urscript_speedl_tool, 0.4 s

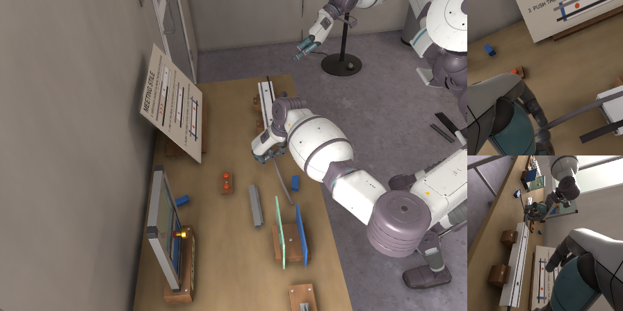R 169 822 1329, -69 71 11, -31 -15 -94, 47, tips 22 11 154, 22 104 155, 9 55 93. L 43 987 939, 29 94 19, 94 -31 15, 0, tips 24 -44 134, 27 -68 137, 9 -54 84. Base. Camera 1024, -7 71 70, 100 10 0

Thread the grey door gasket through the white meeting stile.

speedl(in_tool([0.000, 0.000, 0.000, 0.00, 0.00, 0.00]), a=5) # right
rq_move(152) # right
set_thumb([0.000, 0.000, 0.000]) # right
set_index([0.000, 0.000, 0.000]) # right
set_middle([0.000, 0.000, 0.000]) # right
speedl(in_tool([0.082, 0.013, -0.028, -0.07, -0.39, 0.01]), a=5) # left
rq_move(255) # left
set_thumb([0.000, 0.000, 0.000]) # left
set_index([0.000, 0.000, 0.000]) # left
set_middle([0.000, -0.003, -0.008]) # left
set_base([0.000, 0.000, 0.000])
